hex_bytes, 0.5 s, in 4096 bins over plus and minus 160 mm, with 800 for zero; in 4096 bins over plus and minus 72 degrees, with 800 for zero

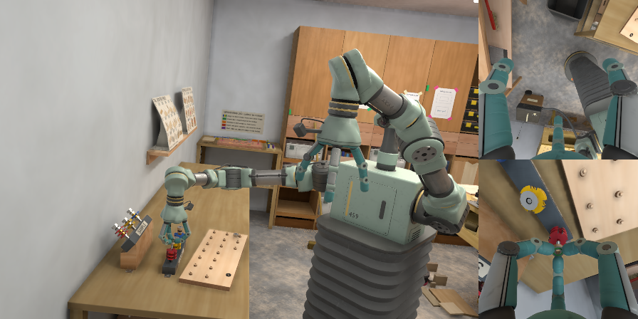R -180 605 1240, 0 100 0, 47 0 -88, 15, tips 0 -15 132, 13 8 132, -13 8 132. L 220 207 769, 0 100 0, -70 0 72, 142, tips 0 82 147, 71 -41 147, -71 -41 147. Base. Camera 711, 2 22 98, 99 -10 0

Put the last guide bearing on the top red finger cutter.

8037FE89B800800800FF78008008008017F2800800800800800800800800800800000800800800800800800800800800800800800
